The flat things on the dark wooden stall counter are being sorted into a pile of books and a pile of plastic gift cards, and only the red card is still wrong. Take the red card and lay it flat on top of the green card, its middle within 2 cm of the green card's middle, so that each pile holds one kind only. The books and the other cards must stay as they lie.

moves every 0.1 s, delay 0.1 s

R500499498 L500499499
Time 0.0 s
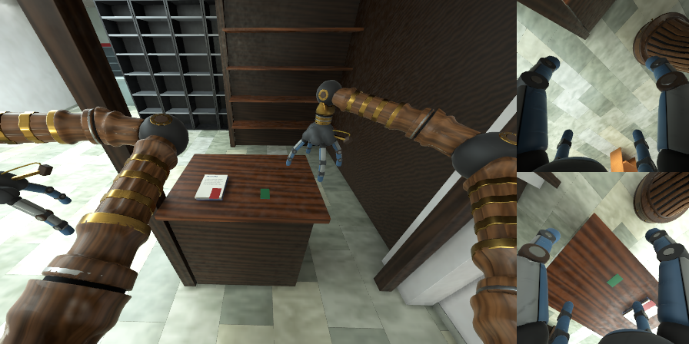C536 R560601408500600500400500502196t500390679i609500679m500609679r391500679e622546325 L342598321500600500600500498195t500610679i610500679m500390679r390500679e441543347

R496500500501499500500t500506500i494500500m500494500r506500500
R489501501501498500500t500512500i489500500m500489500r511500500
R479503503502497499500i489500500m500489500r511500500
R469504506503495498500t500509500i489500500m500489500r511500500
R460506507504493498500t500506500i489500500m500489500r511500500e472501517
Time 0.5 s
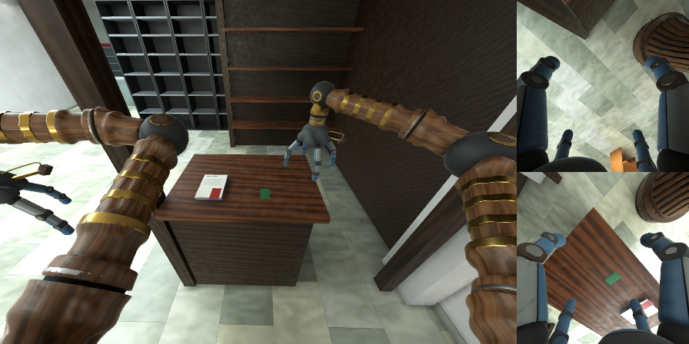C536 R553602410501600502400501498177t500402679i598500679m500598679r402500679e619547327 L342598321500600500600500498195t500610679i610500679m500390679r390500679e441543347

R453508509505492498500t500505500i489500500m500489500r511500500e468501518
R450508509505492498500t500505500i489500500m500489500r511500500e465505519 L500500498
R449510509505491498500t500507500i489500500m500489500r511500500e462505519
R449511510506491498500t500508500i489500500m500489500r511500500e462507517
R450511510506491499500t500508500i489500500m500489500r511500500e461507516
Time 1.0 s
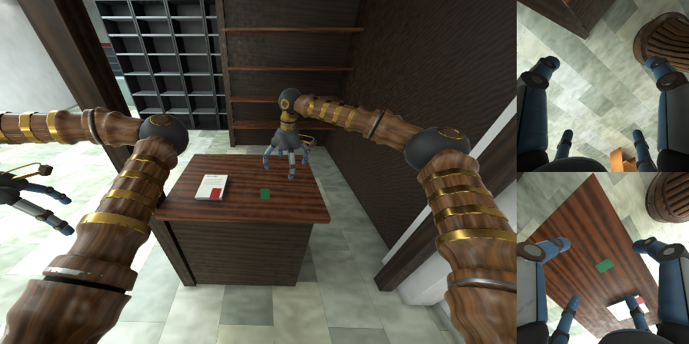C536 R527607416504599510402506483151t500412679i582500679m500582679r418500679e603547336 L342599321500600500600500498195t500610679i610500679m500390679r390500679e441543347

R451513509505491499500t500508500i489500500m500489500r511500500e459506515
R451513509506492498500t500509500i490500500m500490500r510500500
R451514509506492498500t500509500i495500500m500495500r505500500
R451515509506491499500t500509500i496500500m500496500r504500500
R451516510506491499500t500509500e457511508
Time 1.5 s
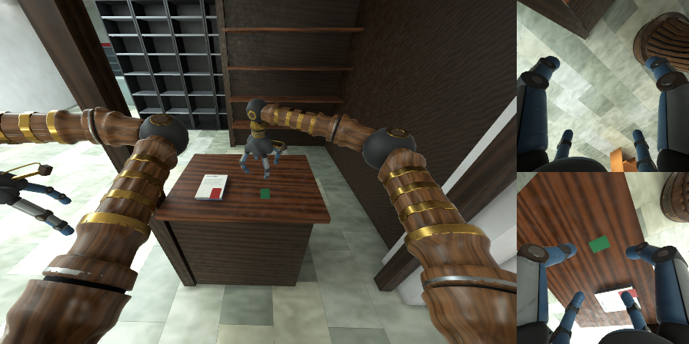C536 R500615422506598520406512468125t500425679i569500679m500569679r431500679e581551344 L342599321500600500600500498195t500610679i610500679m500390679r390500679e441543347

R452516510506491498500t500501500i493500499m500493499r507500499e454509506
R453517509506491498500t500509499i481500497m500481497r519500497e455512504
R453519509506491499500t500502500i498500500m500498500r502500500e454515503
R454520509506491499500i505500501m500505501r495500501e453516501
R454521509506491499500i511500501m500511501r489500501e453516498
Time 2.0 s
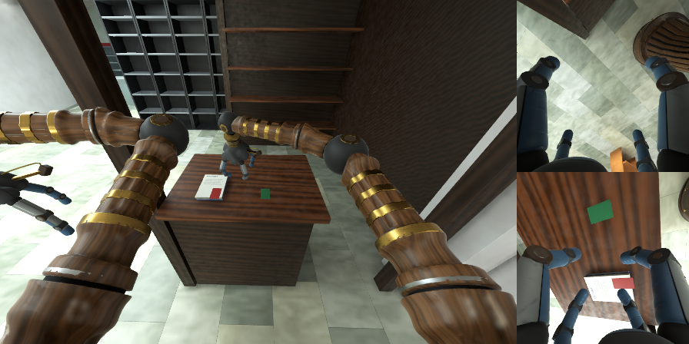C536 R473625429505595529413519454105t500434679i558500678m500558678r442500678e557556347 L343599321500600500600500498195t500610679i610500679m500390679r390500679e442543347

R455523509506492499500
R456525508507492498500
R461526507506492498500
R466524506506492499500
R474521505505494500500
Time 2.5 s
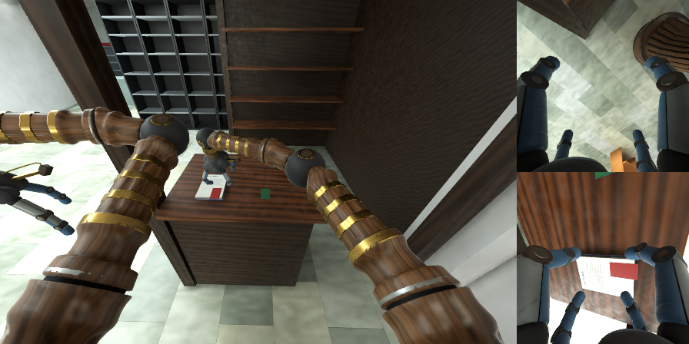C536 R447640435503592539423527442115t500433679i567500679m500567679r433500679e529568343 L343599321500600500600500498195t500610679i610500679m500390679r390500679e442543347

R481518504504495500500
R488515503503496500500
R493511501503497500500
R496508500
R499505499501499500500
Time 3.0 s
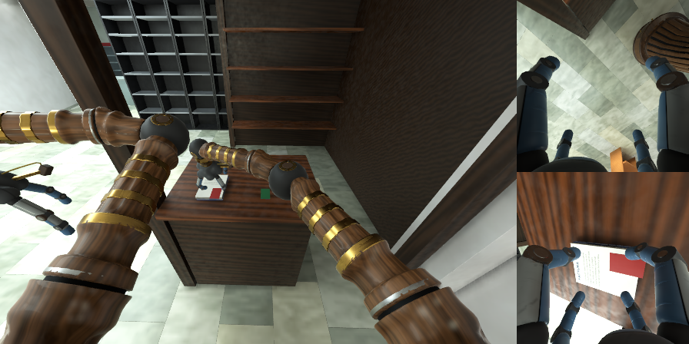C536 R440647437501590543427530438115t500433679i567500679m500567679r433500679e521573340 L343599321500600500600500498195t500610679i610500679m500390679r390500679e442543347

R500502498
hold
hold
hold
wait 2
R503497497
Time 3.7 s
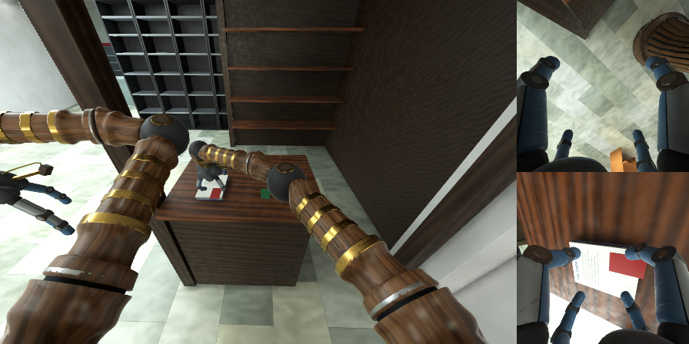C536 R439648437501590543428531438115t500433679i567500679m500567679r433500679e519574340 L343599321500600500600500498195t500610679i610500679m500390679r390500679e442543347

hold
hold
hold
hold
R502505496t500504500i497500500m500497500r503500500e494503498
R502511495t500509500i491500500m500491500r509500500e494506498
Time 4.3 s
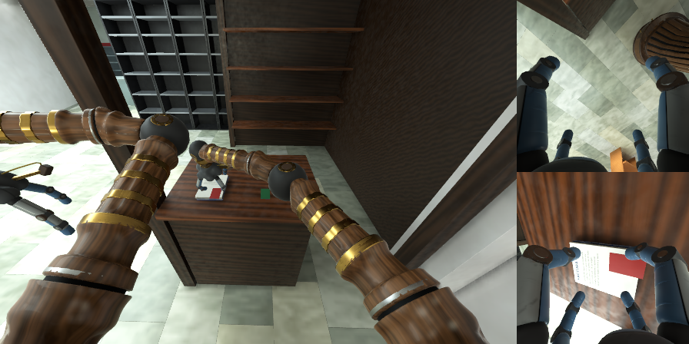C536 R439648437501590543428531438115t500433679i567500679m500567679r433500679e520574340 L343599321500600500600500498195t500610679i610500679m500390679r390500679e442543347

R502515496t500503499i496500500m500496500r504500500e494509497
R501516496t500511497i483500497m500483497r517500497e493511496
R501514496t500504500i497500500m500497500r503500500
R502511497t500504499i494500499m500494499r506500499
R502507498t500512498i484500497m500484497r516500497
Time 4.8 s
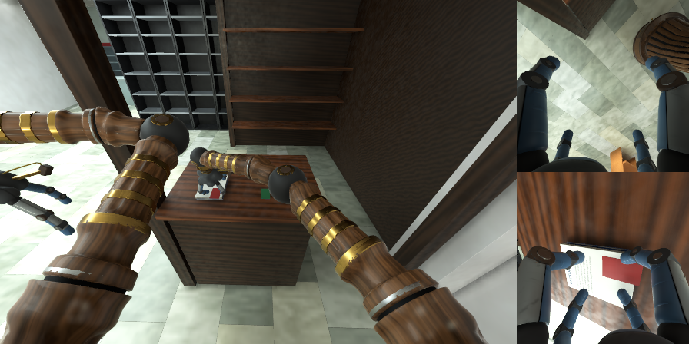C536 R439656435501590543428531438091t500444677i554500677m500554677r446500677e520576340 L343599321500600500600500498195t500610679i610500679m500390679r390500679e442543347

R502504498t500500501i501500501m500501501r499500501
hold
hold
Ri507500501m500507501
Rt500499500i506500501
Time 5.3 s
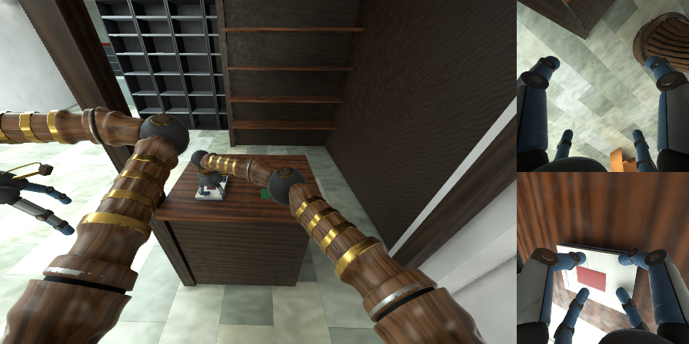C536 R439658435501590544428531438090t500444679i553500678m500553678r444500679e520578340 L343599321500600500600500498195t500610679i610500679m500390679r390500679e442543347

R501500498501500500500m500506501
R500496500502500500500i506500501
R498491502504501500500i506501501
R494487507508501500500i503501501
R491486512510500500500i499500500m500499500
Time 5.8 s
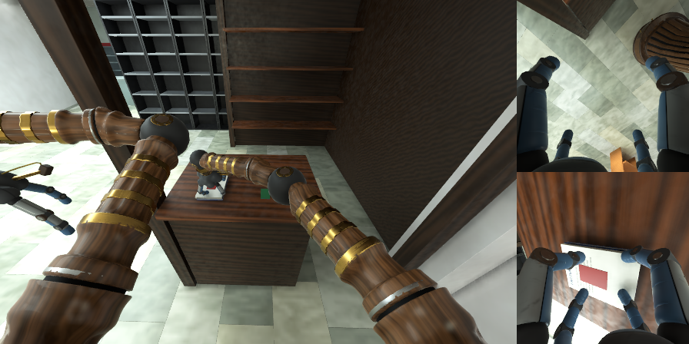C536 R438656437501588547427534440096t500443679i559500679m500559679r444500679e520577340 L343599321500600500600500498195t500610679i610500679m500390679r390500679e442543347

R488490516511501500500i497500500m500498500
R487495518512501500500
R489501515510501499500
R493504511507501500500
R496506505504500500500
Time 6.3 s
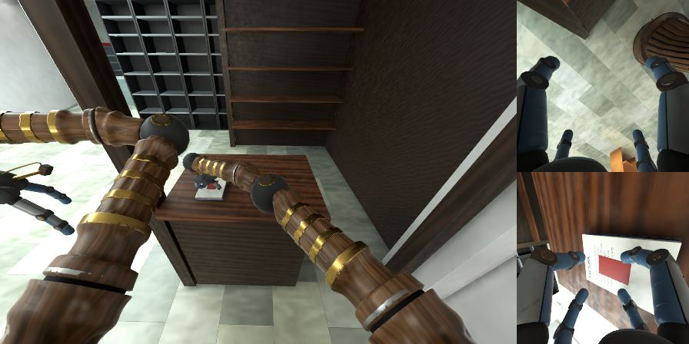C536 R431654447503578563427544449094t500443679i557500679m500557679r444500679e506581333 L343599321500600500600500498195t500610679i610500679m500390679r390500679e443543347

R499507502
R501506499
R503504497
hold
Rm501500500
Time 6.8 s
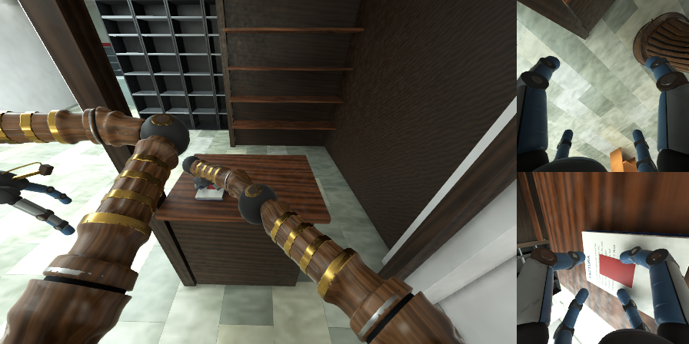C536 R430656449503577564427545449093t500443679i556499679m499556679r444500679e500584329 L343599321500600500600500498195t500610679i610500679m500390679r390500679e443543348

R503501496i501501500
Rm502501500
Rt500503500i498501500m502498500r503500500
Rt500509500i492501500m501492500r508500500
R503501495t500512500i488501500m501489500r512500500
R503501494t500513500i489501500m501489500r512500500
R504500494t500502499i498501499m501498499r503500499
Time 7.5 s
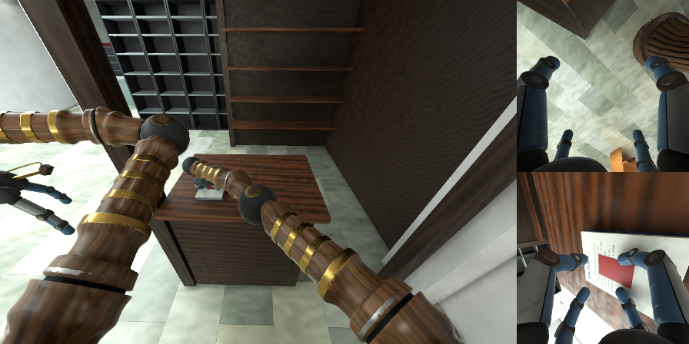C536 R430657449503577564427545449079t500451679i549499679m499549678r450500679e500584329 L343599321500600500600500498195t500610679i610500679m500390679r390500679e443543347

R503499494t500506498i493500498m500493498r508500498
R503499495i493501498m501493498
R503499495
R503500495m502494499r503500499
R503500495
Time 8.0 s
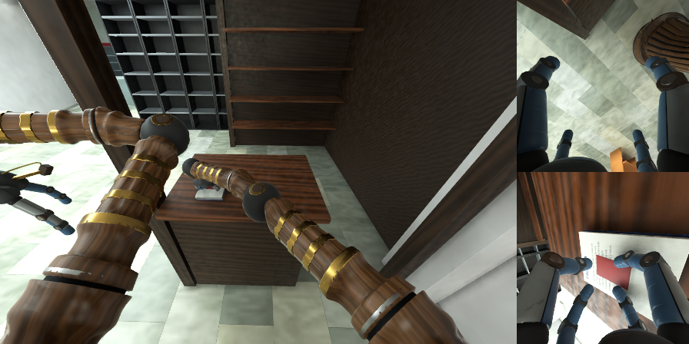C536 R430658448503577564427545449064t500460677i543498678m498543678r461500677e503584331 L343599321500600500600500498195t500610679i610500679m500390679r390500679e442543347

R502499494
R502495495
R502491495
R503486496
R503483497
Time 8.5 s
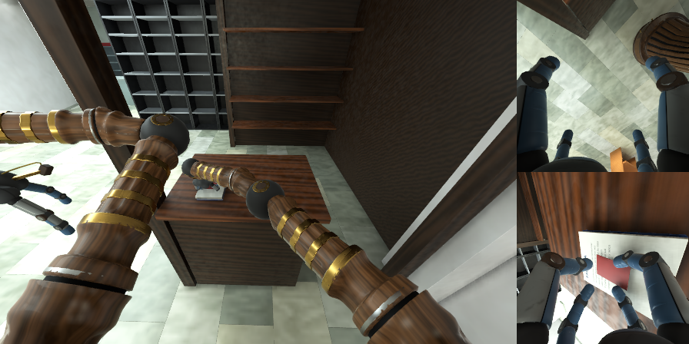C536 R430657446503577564427546449063t500461677i542497678m497543678r462500677e506583333 L343599321500600500600500498195t500610679i610500679m500390679r390500679e442543347

R502481497
R501483497
R502489498
hold
hold
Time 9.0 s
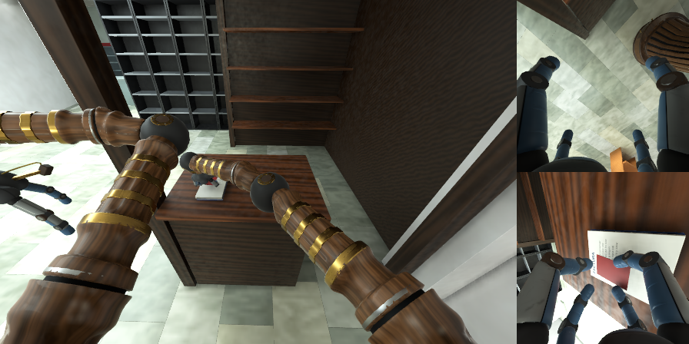C536 R430649446503577564427545449063t500461677i542497678m497543678r462500677e508578334 L343599321500600500600500498195t500610679i610500679m500390679r390500679e442543347

hold
R510497496e508496504
R518496495501500500500e523491511
R528495495
R535496493
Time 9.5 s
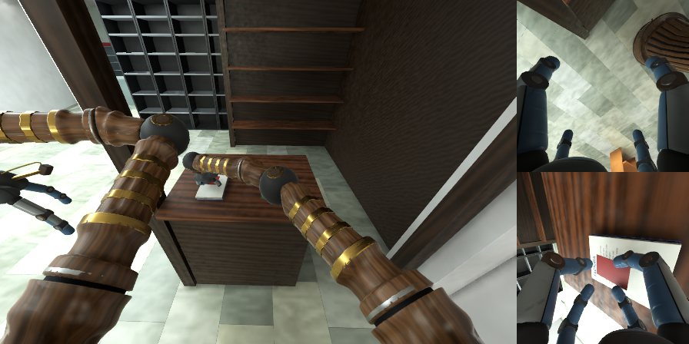C536 R435648445503576565427546449062t500461677i542497678m497543678r462500677e514575338 L343599321500600500600500498195t500610679i610500679m500390679r390500679e443543347

R544496492500499501500
R550497491501499500500e557488516
R553497491e555487510
R552499491500499500500e552490507
R552501491e550493504
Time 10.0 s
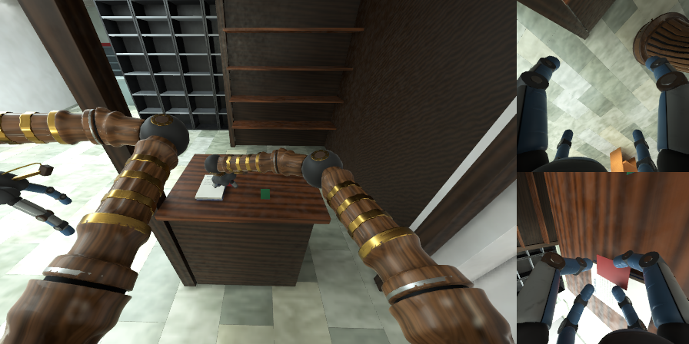C536 R459647441502575567427547450062t500461677i542497678m497543678r462500677e544567346 L343599321500600500600500498195t500610679i610500679m500390679r390500679e442543347

R552502491500500500500e549495501
R553504492e546496499
R553506492500500500500e545497497
R552509491501499500500e545500495
R550511491e543502493
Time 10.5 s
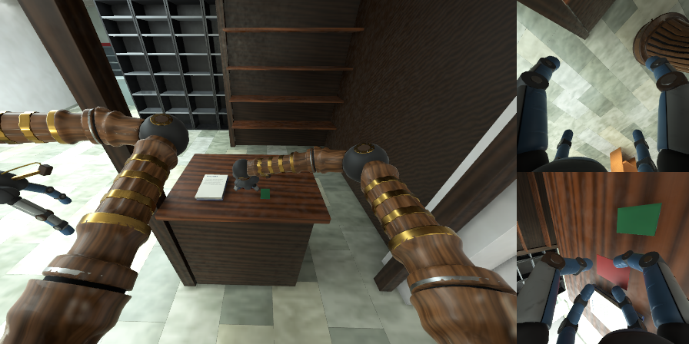C536 R487650437501574568428548450062t500461677i542497678m497543678r462500677e573563347 L343599321500600500600500498195t500610679i610500679m500390679r390500679e442543347

R544513492
R537515494501500500500
R527517495
R519517496
R511514497
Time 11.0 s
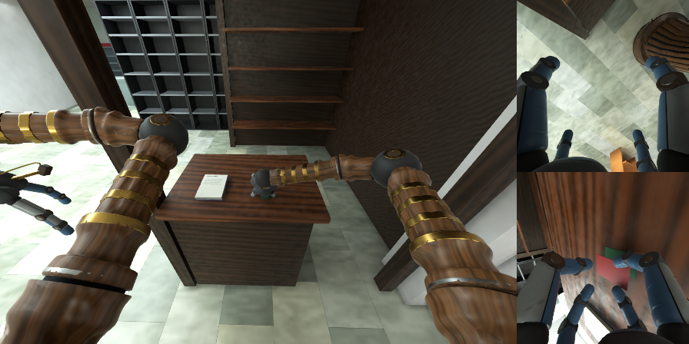C536 R507658434501573569428548450062t500461677i542497678m497543678r462500677e592565343 L342598321500600500600500498195t500610679i610500679m500390679r390500679e441543347

R507510498
R504507498
R502505499e497503501
hold
hold
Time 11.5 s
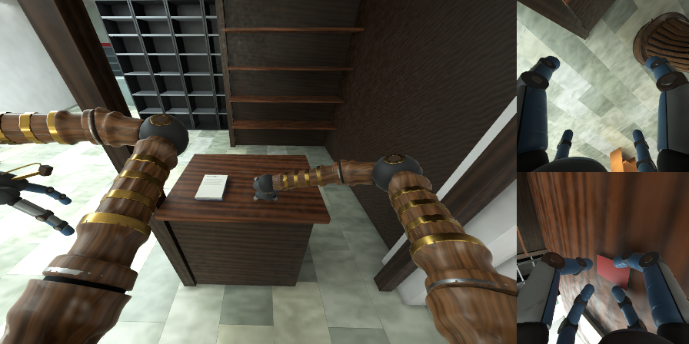C536 R509664434501573569428548450062t500461677i542497678m497543678r462500677e594569342 L342599321500600500600500498195t500610679i610500679m500390679r390500679e441544347

hold
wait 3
R500499499
hold
R500499499
hold
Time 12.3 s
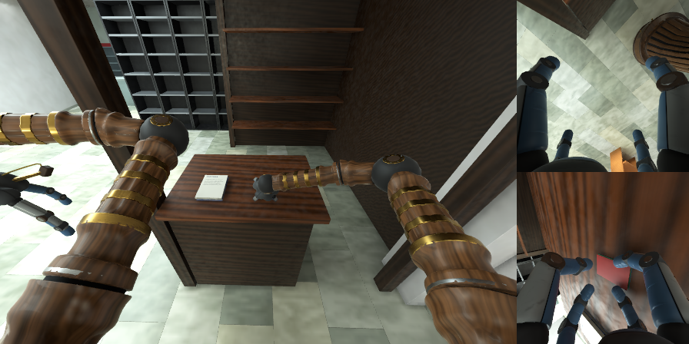C536 R509664434501573569428548450062t500461677i542497678m497543678r462500677e593569342 L342599321500600500600500498195t500610679i610500679m500390679r390500679e441544347

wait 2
R501498500t500498500i498503499m503498499r498500500
R501497500t500487502i509503501m503509501r487500502
R501495500t500476502i520503501m503520501r475500502
R501494501t500475501i523502501m502523501r474500502
R501491501r481500501
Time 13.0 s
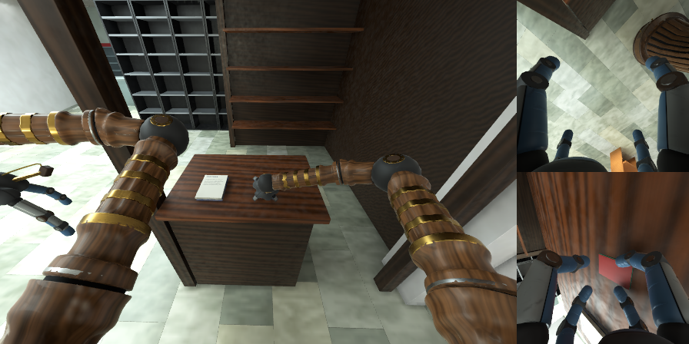C536 R509663435501573569428548450081t500449679i549500679m499550679r452500678e593568342 L342599321500600500600500498195t500610679i610500679m500390679r390500679e441544347

R501486500
R504479497
R507473494e506483497
R512468489e511475494
R516466484e517475491
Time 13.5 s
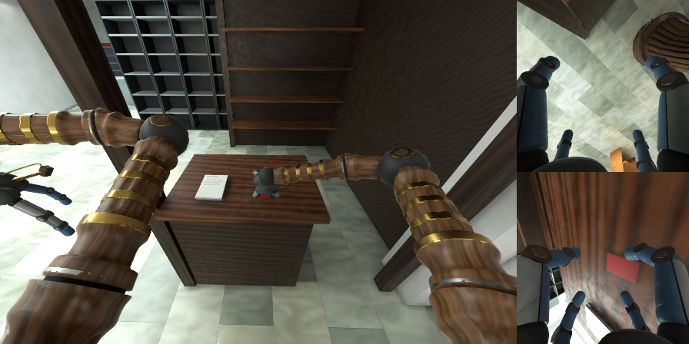C536 R510654434501572569428548450114t500433679i566500679m500566679r433500679e596562341 L342599321500600500600500498195t500610679i610500679m500390679r390500679e441543347

R521468480i501500500
R522474477
R519480480
R515487485500500499500
R508493491
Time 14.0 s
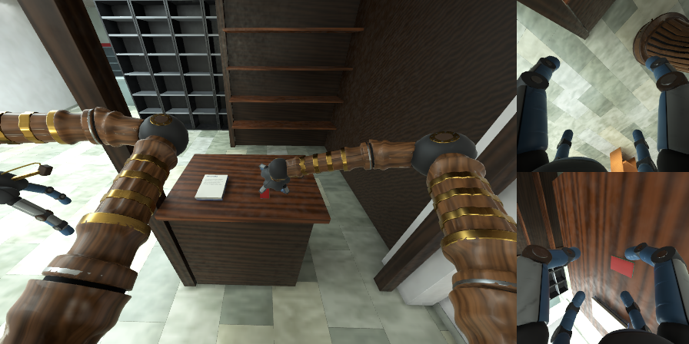C536 R520638425501572569428549450115t500433679i567500679m500566679r433500679e608549335 L342599321500600500600500498195t500610679i610500679m500390679r390500679e441543348

R503497497500500500500
hold
hold
hold
hold
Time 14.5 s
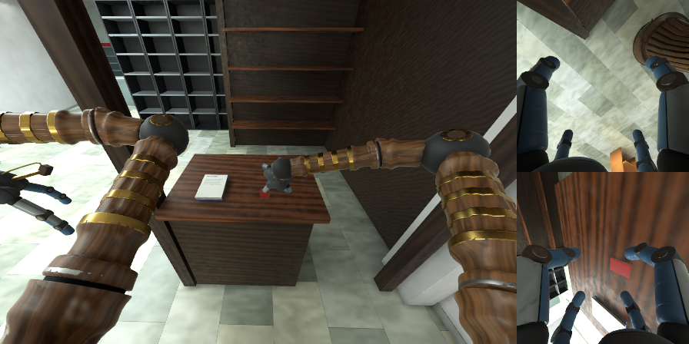C536 R522636423501572569429549450115t500433679i567500679m500566679r433500679e610548333 L342599321500600500600500498195t500610679i610500679m500390679r390500679e441543347

hold
hold
hold
hold
hold
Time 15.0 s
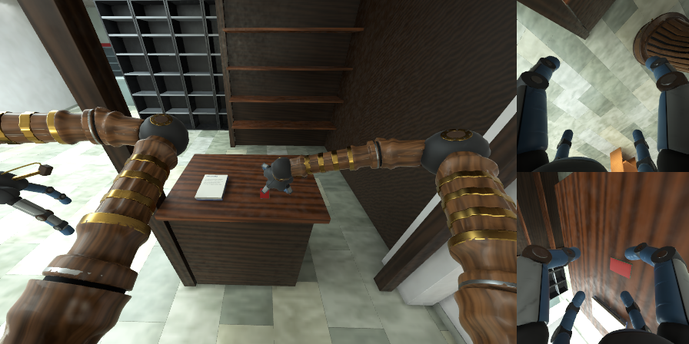C536 R522636423501572569429549450115t500433679i567500679m500566679r433500679e610548333 L342599321500600500600500498195t500610679i610500679m500390679r390500679e441543347

hold
hold
hold
hold
hold
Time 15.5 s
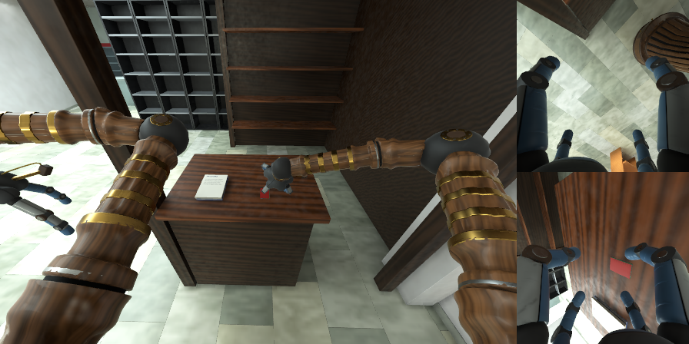C536 R522636423501572569429549450115t500433679i567500679m500566679r433500679e610548333 L342599321500600500600500498195t500610679i610500679m500390679r390500679e441543347

done
